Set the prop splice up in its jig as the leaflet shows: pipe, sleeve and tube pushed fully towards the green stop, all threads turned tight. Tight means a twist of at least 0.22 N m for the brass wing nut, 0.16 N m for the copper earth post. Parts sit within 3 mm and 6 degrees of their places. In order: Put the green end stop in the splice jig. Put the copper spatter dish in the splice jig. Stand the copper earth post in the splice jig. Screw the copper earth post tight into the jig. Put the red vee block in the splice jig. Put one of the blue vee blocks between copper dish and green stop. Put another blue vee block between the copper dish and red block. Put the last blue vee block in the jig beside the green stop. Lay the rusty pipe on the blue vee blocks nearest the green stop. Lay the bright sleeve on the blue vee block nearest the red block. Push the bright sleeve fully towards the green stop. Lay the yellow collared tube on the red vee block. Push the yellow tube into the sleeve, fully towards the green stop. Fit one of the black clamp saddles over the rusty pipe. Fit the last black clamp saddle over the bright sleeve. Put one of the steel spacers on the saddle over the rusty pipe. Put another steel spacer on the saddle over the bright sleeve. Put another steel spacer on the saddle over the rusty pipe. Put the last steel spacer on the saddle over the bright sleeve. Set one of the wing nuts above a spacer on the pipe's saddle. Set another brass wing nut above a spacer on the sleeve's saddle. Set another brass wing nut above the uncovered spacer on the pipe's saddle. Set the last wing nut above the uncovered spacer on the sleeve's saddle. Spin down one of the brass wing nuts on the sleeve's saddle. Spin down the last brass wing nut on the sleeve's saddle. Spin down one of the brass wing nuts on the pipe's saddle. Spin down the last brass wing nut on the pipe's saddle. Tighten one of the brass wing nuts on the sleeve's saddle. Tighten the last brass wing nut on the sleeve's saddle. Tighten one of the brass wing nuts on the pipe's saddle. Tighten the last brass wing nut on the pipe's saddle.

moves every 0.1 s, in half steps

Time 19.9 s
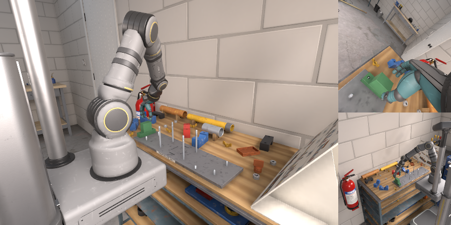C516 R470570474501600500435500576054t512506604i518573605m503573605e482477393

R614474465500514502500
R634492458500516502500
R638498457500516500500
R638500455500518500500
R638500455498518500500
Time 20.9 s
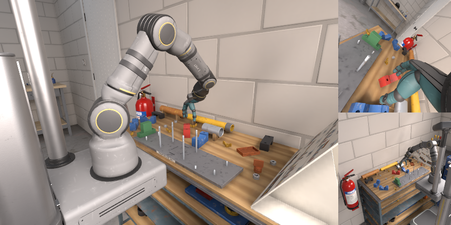C516 R527566456500600500455500589066t512500604i518578605m503578606e494481384

R638500457500518500500
R638500455500518500500
R636502454500516500500
R636506452500518498500
R631514446500518498500
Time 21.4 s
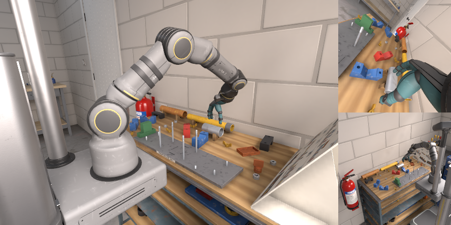C516 R555567447500600500466500594066t512500604i518578605m503578606e506490383

R625528438500518498500
R613544429500516500500
R602560421500516500500
R588570418500516498500
R576578422500514498500
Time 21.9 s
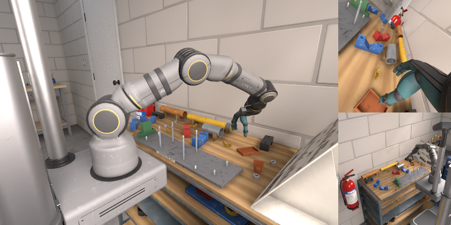C516 R575576433499600500477500597066t512500604i518578605m503578606e517504380

R557574437500510498500
R536566460
R519548481500504498500
hold
R502512498
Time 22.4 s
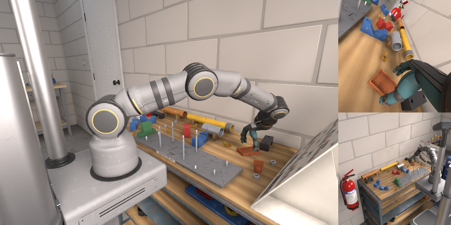C516 R583588425500600500481500598066t512500604i518578605m503578606e521514377

R500502500500500500500
hold
hold
R498510500
R498522502
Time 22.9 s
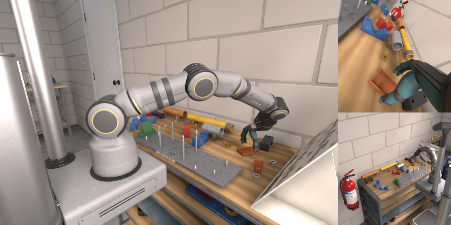C516 R583589425500600500481500598066t512500604i518578605m503578606e522514377

R498530502
R498530502
hold
hold
R500502500
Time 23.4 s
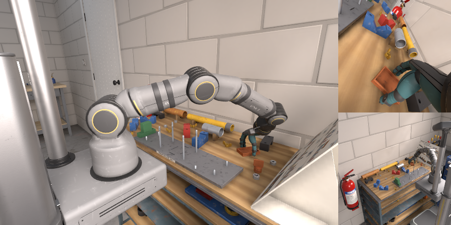C516 R583594425500600500481500598066t512500604i518578605m503578606e522517377

Rt500503500i500498500m500498500
Rt500509500i500492500m500492500
Rt500512500i500488500m500488500
Rt500512500i500489500m500488500
Rt500511500i500490500m500489500
Rt500504500i500498500m500500499
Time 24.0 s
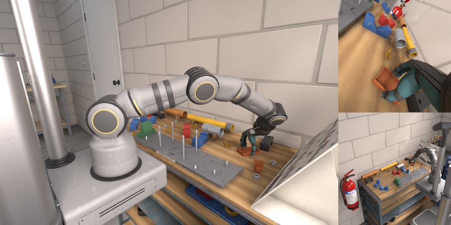C516 R583594425500600500481500598046t512509605i518568606m503568606e522517377

Rt501512499i499494499m500499499
Rt502519497i499490498m500496498
R500498500
R500486500t501520496i500486498m500492498
R500474500t501520497
R500464500
R500462500
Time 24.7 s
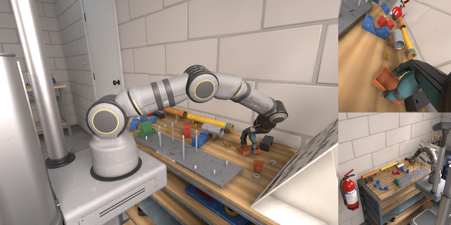C516 R583591425500600500481500598045t513511605i518568605m503568605e522515377

R500472500
hold
R500492500
hold
hold
